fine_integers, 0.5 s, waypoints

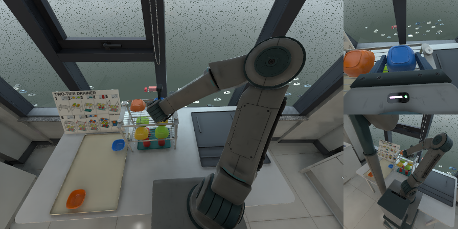R 519 181 298, 80 2 -60, 2 -100 -1, 81. Base. Camera 2 145 790, 66 -4 -75, -6 -100 0
51937,18075,29768,-27944,-178,-14067,8074,0,0,0

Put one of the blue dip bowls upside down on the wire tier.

51902,18117,29830,-27950,-257,-13968,9574,5,6,0
